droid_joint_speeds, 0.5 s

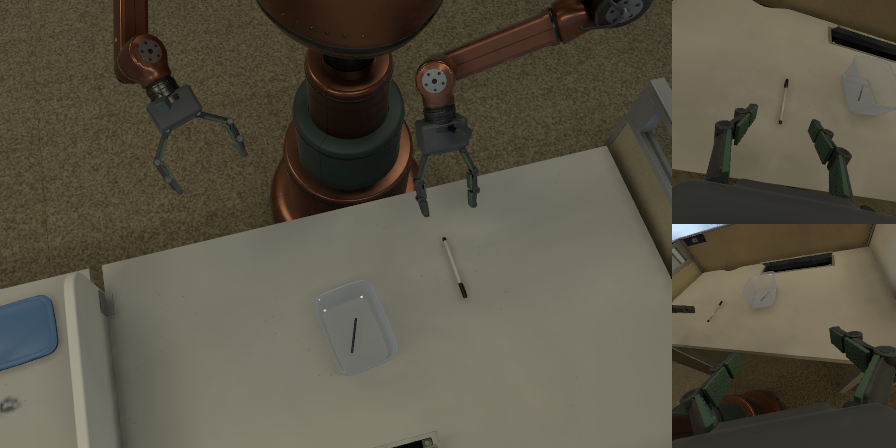R joints 4 39 -38 94 -93 33 -67, 432 -69 171, 35 75 -56, 91 -42 0, 138. L joints -30 41 -50 115 -45 -75 -68, 218 370 113, 51 48 -71, 68 -73 0, 89. Torso joints 621. Camera 822 474 1338, -33 -21 -92, -51 86 -1

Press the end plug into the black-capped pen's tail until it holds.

done
